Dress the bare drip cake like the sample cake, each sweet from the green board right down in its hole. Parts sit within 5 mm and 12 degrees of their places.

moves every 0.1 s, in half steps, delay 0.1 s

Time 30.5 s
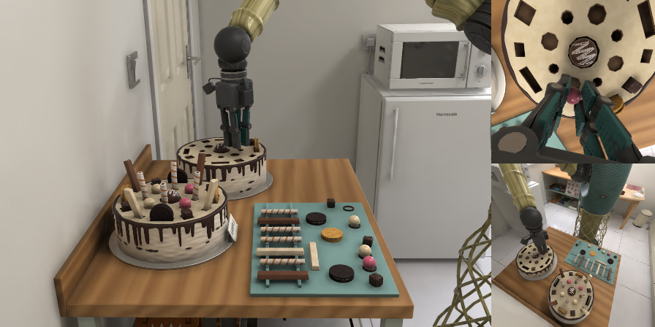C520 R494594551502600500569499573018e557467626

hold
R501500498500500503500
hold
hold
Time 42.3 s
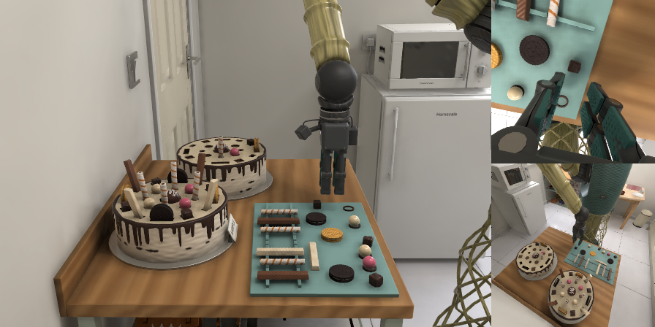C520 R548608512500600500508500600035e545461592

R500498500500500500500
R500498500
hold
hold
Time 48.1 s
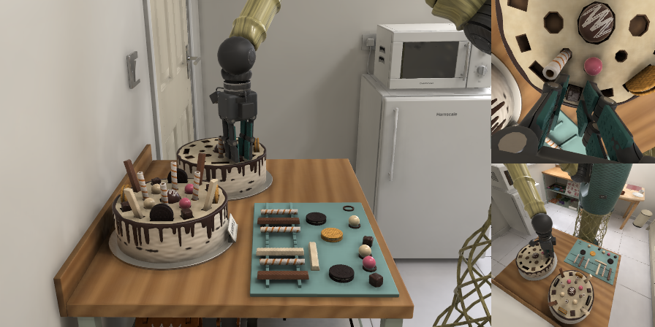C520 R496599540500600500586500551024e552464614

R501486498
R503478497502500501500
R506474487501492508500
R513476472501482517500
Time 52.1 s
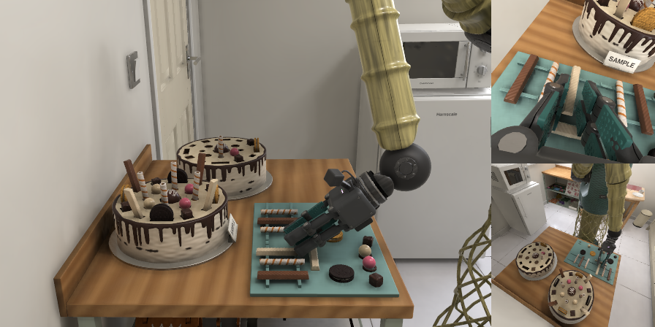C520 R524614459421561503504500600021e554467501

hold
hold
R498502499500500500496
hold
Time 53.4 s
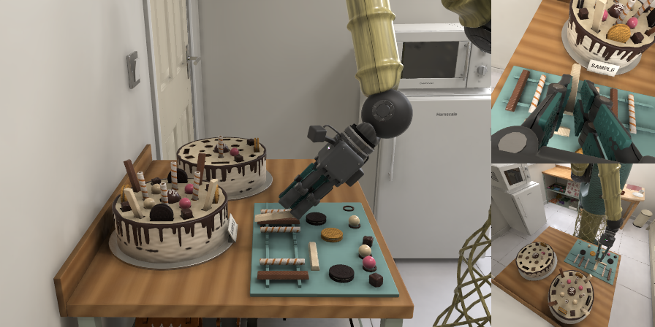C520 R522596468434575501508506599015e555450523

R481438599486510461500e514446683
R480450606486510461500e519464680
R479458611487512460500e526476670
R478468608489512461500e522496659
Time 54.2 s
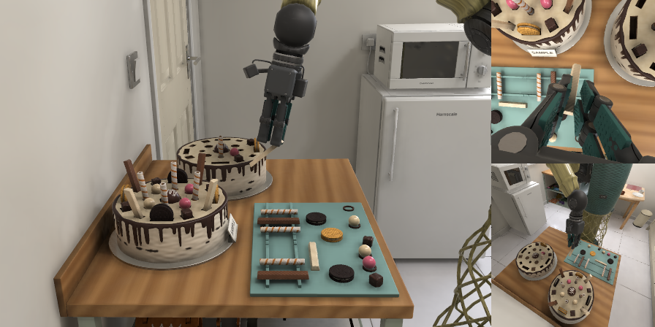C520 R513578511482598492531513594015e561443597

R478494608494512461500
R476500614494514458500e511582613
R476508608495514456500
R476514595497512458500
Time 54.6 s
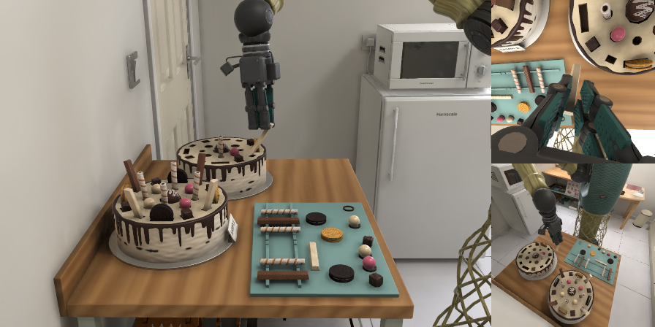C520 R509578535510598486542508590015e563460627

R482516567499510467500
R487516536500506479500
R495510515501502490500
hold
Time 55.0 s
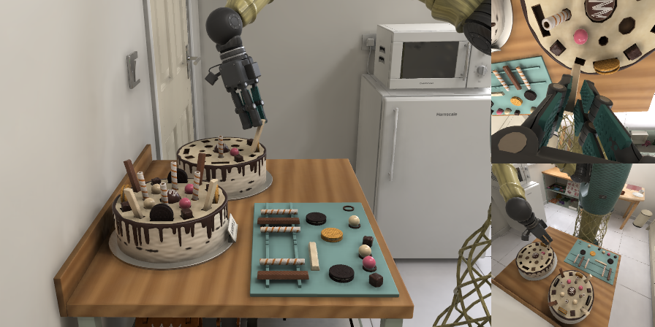C520 R505581548530594483549500587015e562472636

hold
hold
hold
hold
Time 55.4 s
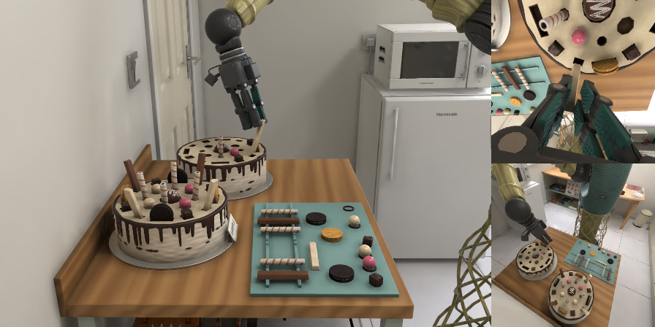C520 R505581548530594483549500587015e561472636

R503498497
R504498495
hold
hold
R500500497
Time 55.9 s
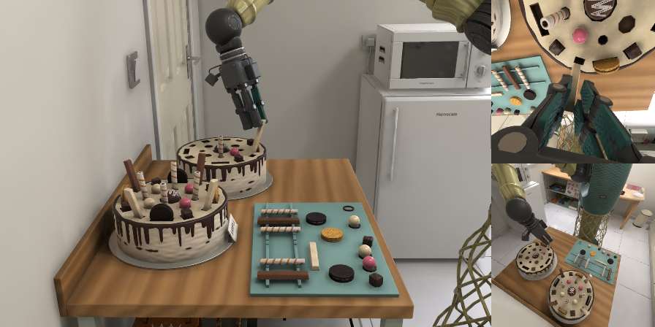C520 R506581547530594483549500587015e561472635

R498506499500500497500
R499510502
R496514502
R495516503
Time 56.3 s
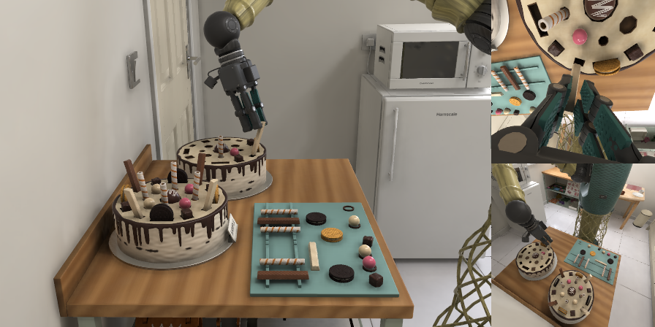C520 R505582548532593483549499587015e561473635

R495520503
R495524503e491506492
R493524502e492502491
R496522502e494500492
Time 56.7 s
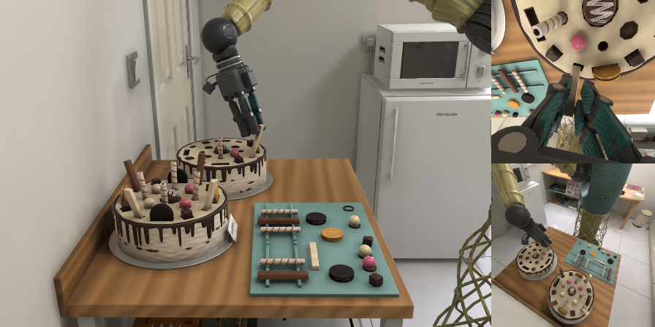C520 R504586548532593482548500587016e559475635

Re495502496
R499508502
hold
hold
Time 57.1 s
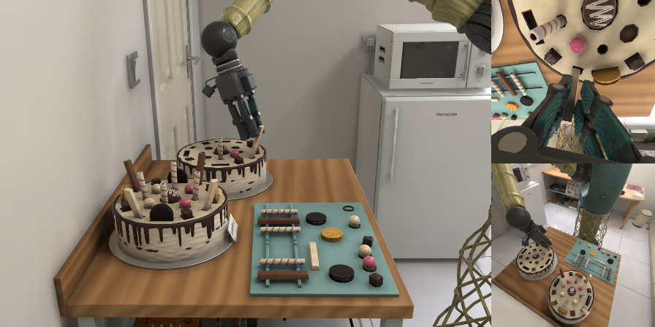C520 R504588549532593483548500587015e558475634

R500502500
R501500498
R503496497
R503492497
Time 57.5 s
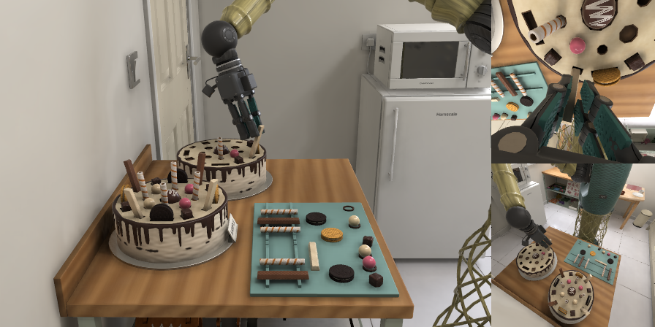C520 R504587549531593483549499587015e558475634

R503490497
R504492498
hold
R501498498
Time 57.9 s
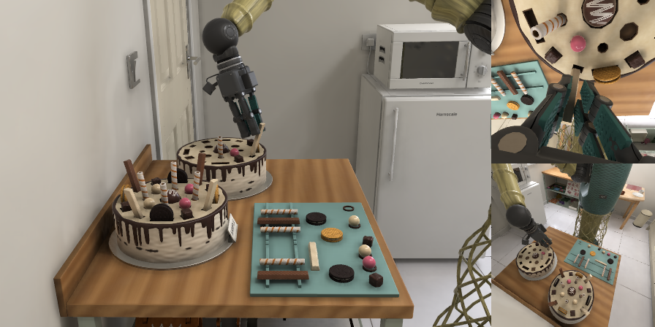C520 R504586548531593483549499587015e559474634

hold
hold
R498504499503500497500
R498510499504498495500
R497514497
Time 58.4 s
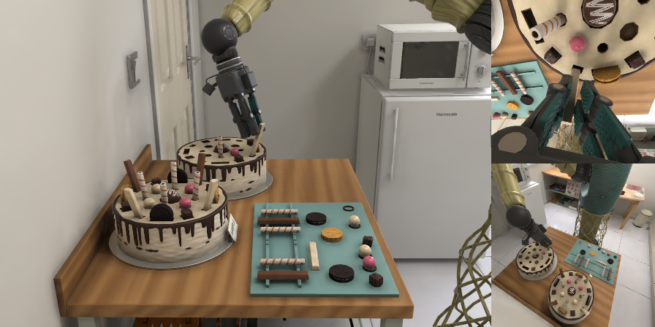C520 R504587548533593484548498587015e558474634

R496514502
R496516505
R496518502
R494516500
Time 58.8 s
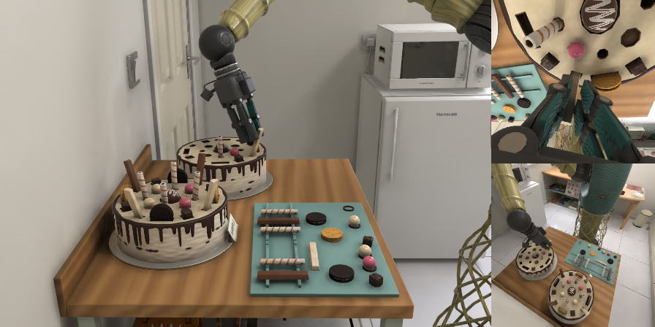C520 R503590549534593485548497588015e557476632

R497512500
R500506500
hold
R501500498502500501500
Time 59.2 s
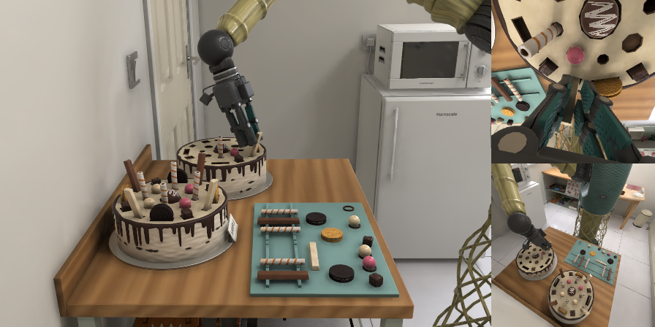C520 R502592549534593485548497588015e555477632

hold
hold
R500500500500500500510
R500500500500500500507
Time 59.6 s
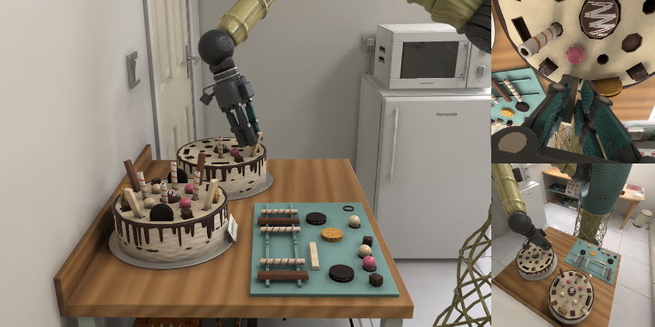C520 R502592549533593486548497588016e555477631

hold
hold
R503496497
R504486495
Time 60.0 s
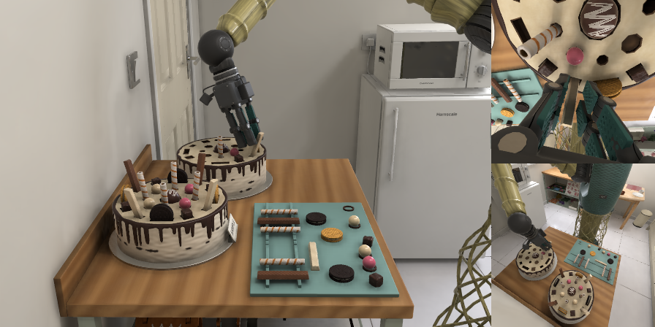C520 R502592549533593486548497588022e555477631

R509470492e510482501
R523446480500496503500e520466501
R534426463500492506513e525454498
R546426437501490508500e519450484
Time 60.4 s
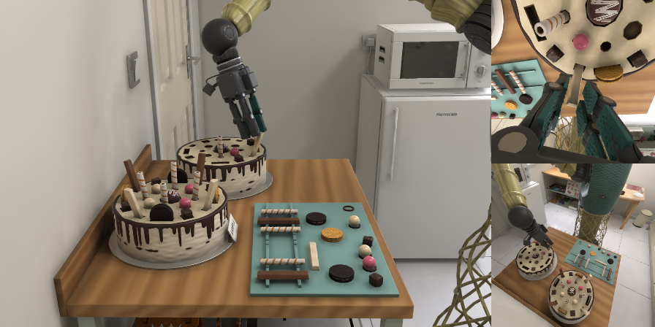C520 R505584546532594486546498589022e558473632

R555440415501488511500e509448465
R558462399501488511500e496452449
R558478392499488510500e488456434
R558492389501488508500e480460422
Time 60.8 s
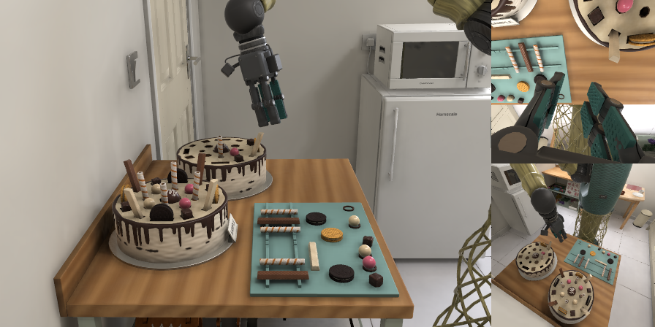C520 R517573527525596489538500592035e560462625

R557502391502488510500e476464411
R554512388499486510500e474468404
R554518388499486510500e474472396
R553524390501488508500e474476386
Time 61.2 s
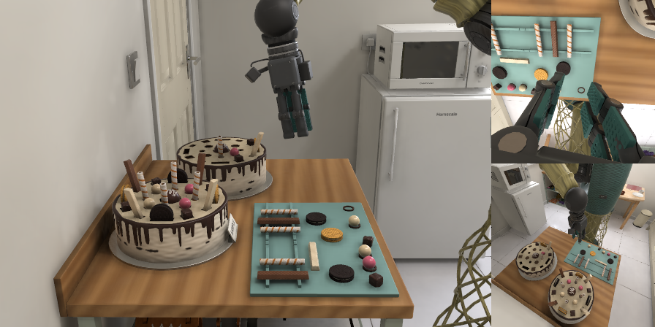C520 R529574503519598493529502596035e556453605

R553530390501488508500e478482378
R550536390501488508500e480488372
R548540391501488511500
R547546396501488511500
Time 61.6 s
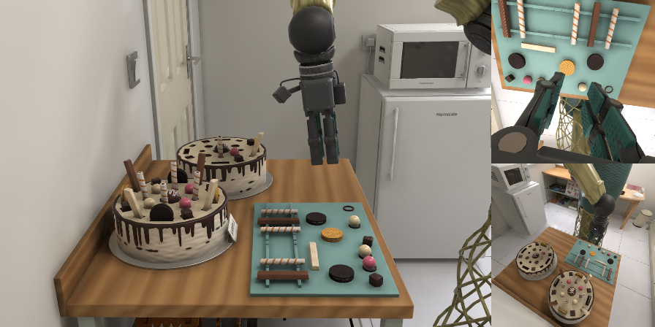C520 R540580480512599496520502598035e551448579

R546554397501488508500e494506363
R543562400501488508500e499512357
R541568406502488510500e503520358
R535574422502488510500e506528370
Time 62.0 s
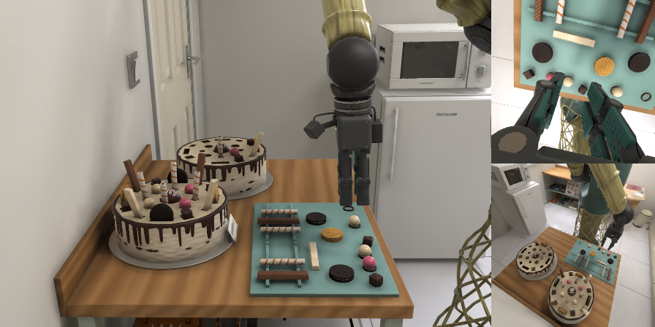C520 R550592458505600499510500599035e550449548

R525576440502490507500e506532389
R514562465499494504500
R505540485
R501518498499498502500
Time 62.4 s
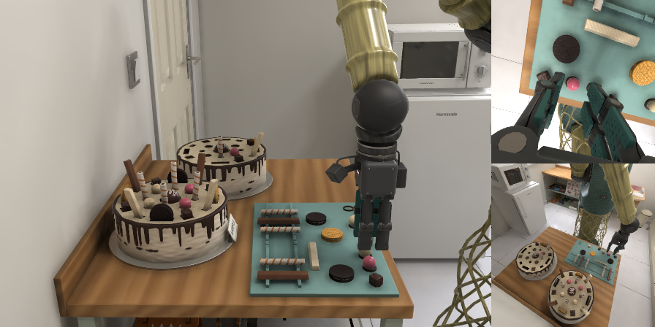C520 R555607447501600501504499600035e551455524

hold
R500500500
hold
hold
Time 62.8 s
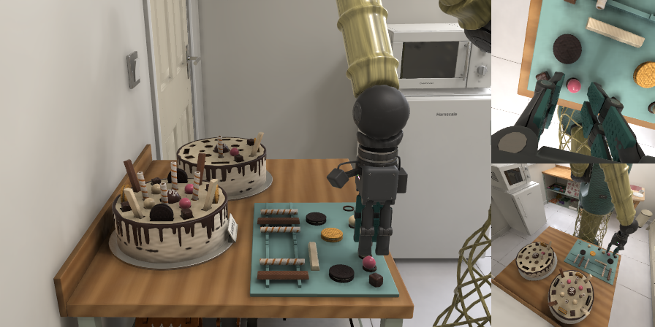C520 R555608447500600500503500600035e551456523

R500500500
R500500500
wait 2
R500502503500500500492
R500506503
R499516502
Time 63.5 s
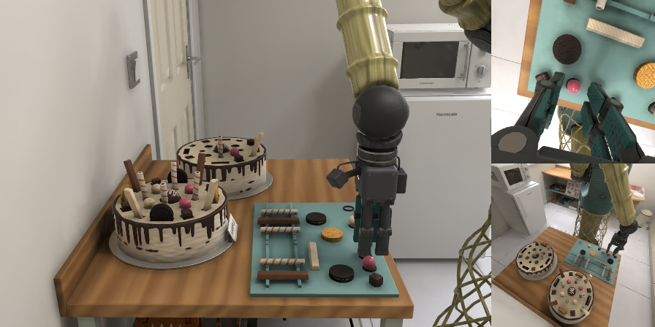C520 R555608448500600500504500600034e550457523

R500528500
R500536500e498518477
R500536500e500518476
R501524498e499514483
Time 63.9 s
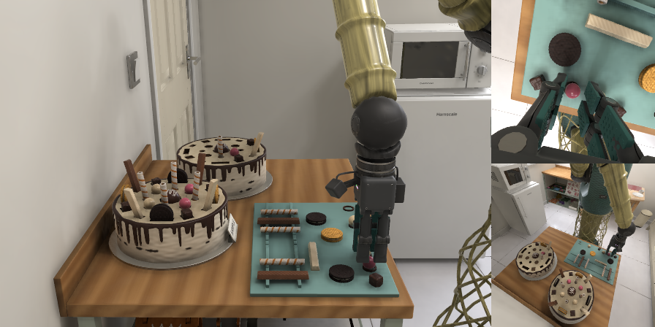C520 R555614448500600500504500600027e550460520

R501510498500500500489e499506492
R500502500
hold
R500500500
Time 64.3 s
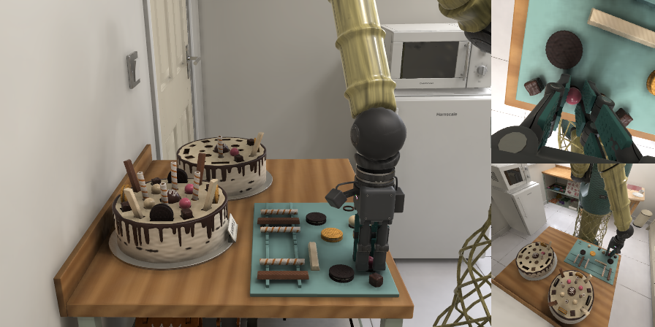C520 R555617448501600500504500600019e549462518

R500498500
R500486500
R497470503
R491444516500494500500
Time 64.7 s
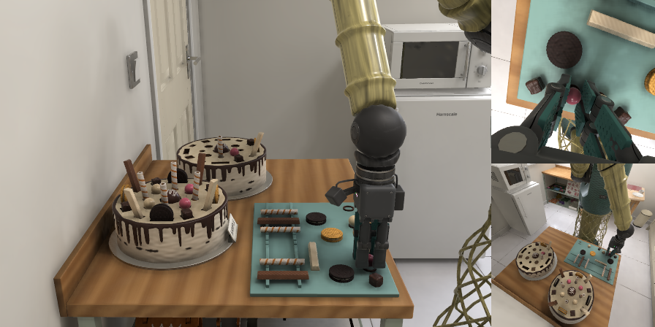C520 R555615448500600500504500600018e549461518

R484424534500490500500e501458575
R472418557500488500500e502454599
R460424577500488500500e498462616
R456434588501488498500e497472626
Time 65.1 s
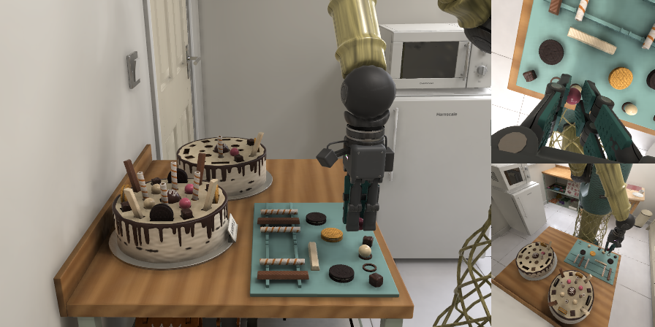C520 R550599457500600500496500600018e550453534

R450442595501488498500e501480628
R451452597501486498500e504488627
R449456599500486500500e507494624
R447462602502488501500e511498623
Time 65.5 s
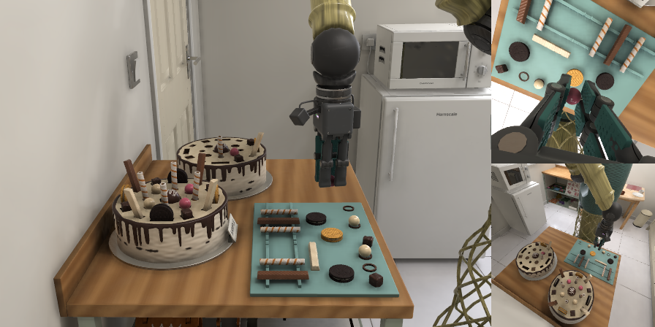C520 R539587478501600500486500599018e550448562

R445466603502488501500e513504620
R447472605503488500500e517510618
R444474605503488500500e521514613
R444478605501488498500e524518607
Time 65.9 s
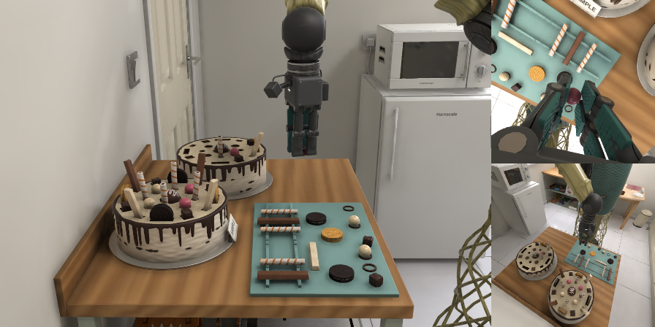C520 R528580500501600500477500597018e553448589

R446482606500488500500
R446488606502488501500
R444492608503488500500
R443494606503488500500e529530583
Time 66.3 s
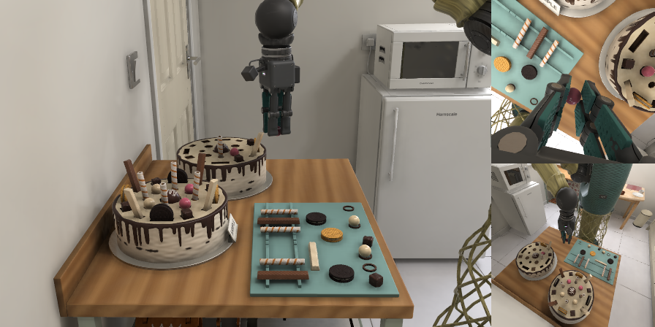C520 R516576523501600499468501595018e559454613

R443500606502488501500e530530576
R443508606502488501500
R444516608502486501500
R445532603502486501500
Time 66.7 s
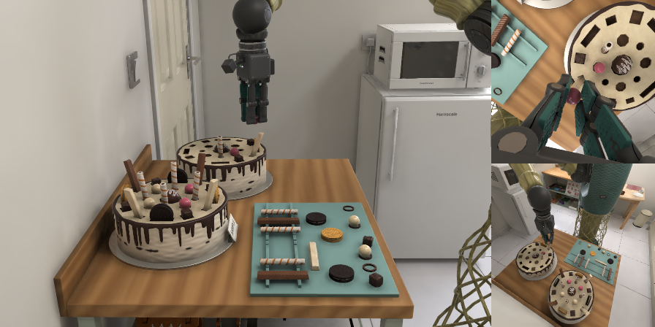C520 R504577547501600499459501591018e565462631

R448544598503486500500
R458560580504488501500e498540527
R470568556503490503500e491532513
R484558531502494501500e487524502
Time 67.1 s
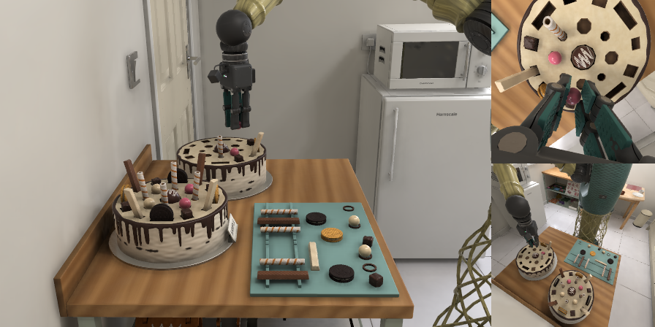C520 R494588566501600500451501587018e567473642

R494538510
R499518502
hold
R501500498
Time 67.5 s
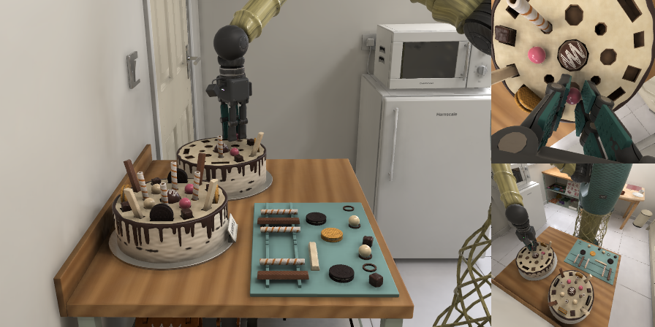C520 R493595569501600500449501586018e565477643

hold
hold
hold
R503498497
hold
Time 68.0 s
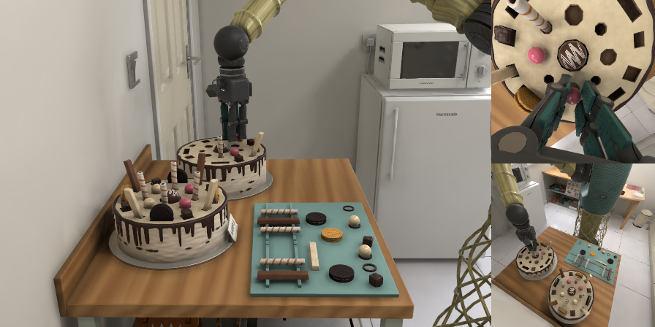C520 R493595569501600500449500586018e565477643

hold
hold
R501506498
R501514498
R501516498
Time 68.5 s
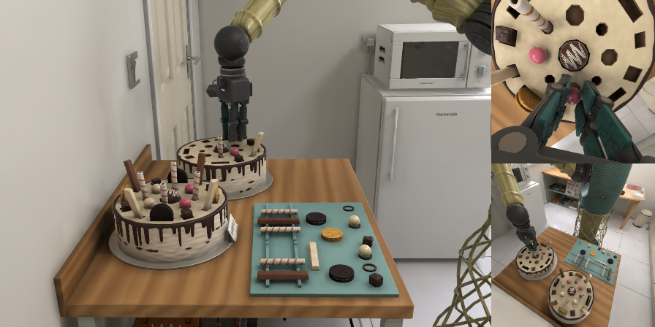C520 R493596568501600500449500586018e565477642

R500514497
R501510498
R501506498
hold
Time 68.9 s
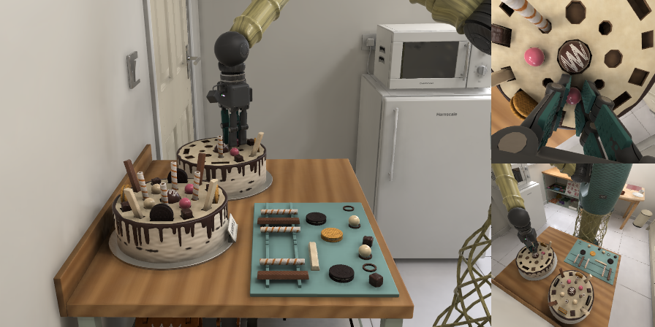C520 R493599568501600500449500586018e563478642

hold
R500500500
hold
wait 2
R501498498500500500509
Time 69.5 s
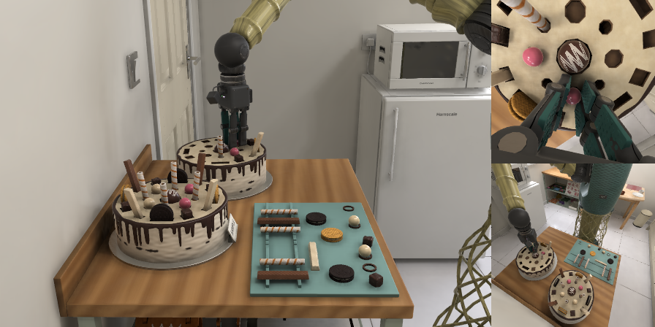C520 R493599568501600500449500586018e563478642

hold
hold
hold
R501492498
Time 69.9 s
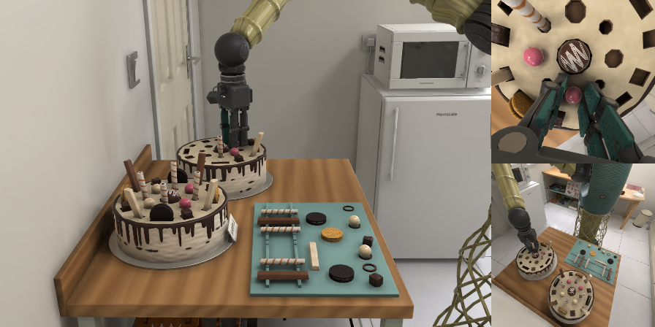C520 R493599568501600500449500586027e563478642

R501478498
R504456493
R509428484500500503500
R520416464501504508508
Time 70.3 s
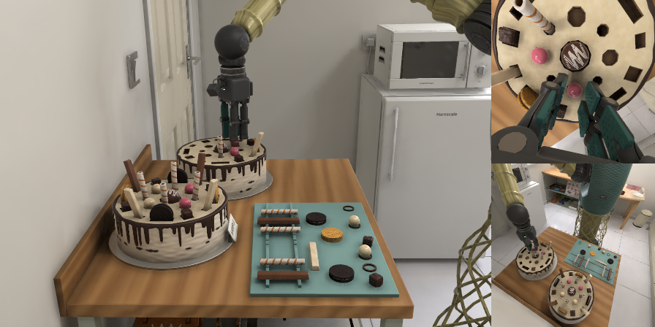C520 R493593567501600500449500586027e565476643

R536420439502512520500
R550440417499518528500
R556462404497522534500
R559482400497522534500
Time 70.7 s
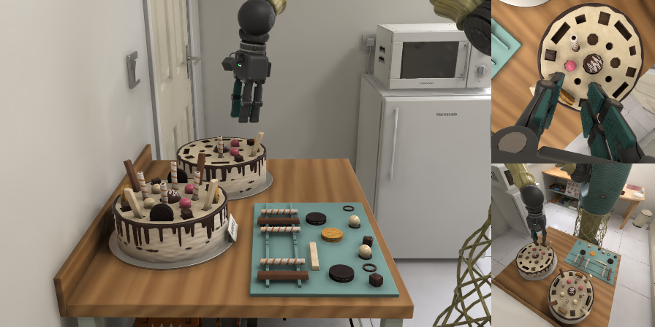C520 R502578553484599501459492591035e571465641

R558498402495522533500
R555510405493520533500
R555520408491518532500e456474410
R553530408490518533500e439500403
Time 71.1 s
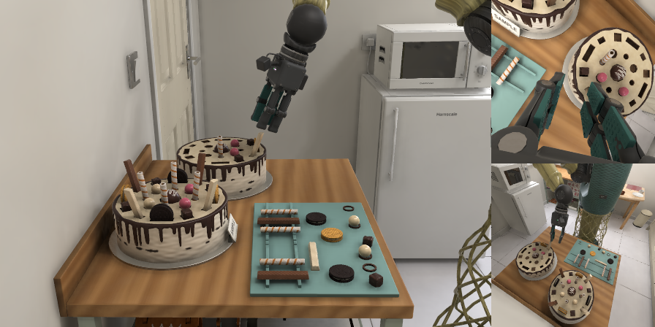C520 R514577532459591502476487596035e568452624

R551538407488520535500e422522388
R548548407487520536500e409544372
R544558409487518536500e402566353
R538568419486516535500
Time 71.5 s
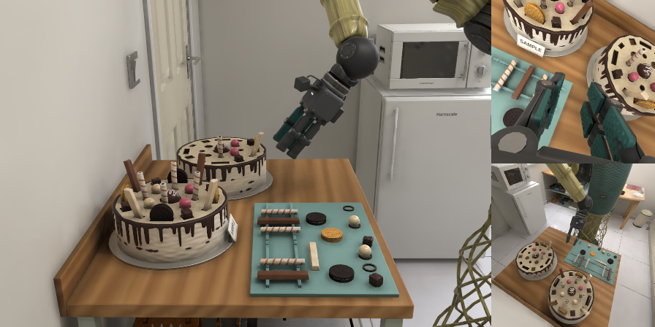C520 R525586512436577503493490599035e552455599

R528576437485514532500
R515568458488510524500
R505550478494504513500
R501528496498502506500
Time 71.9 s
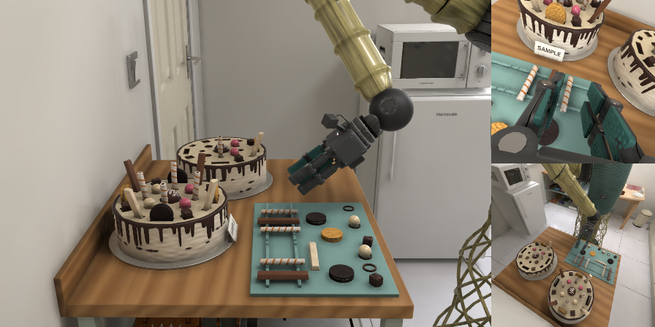C520 R530601500422563504504499600035e535473569

hold
R500502500
hold
hold
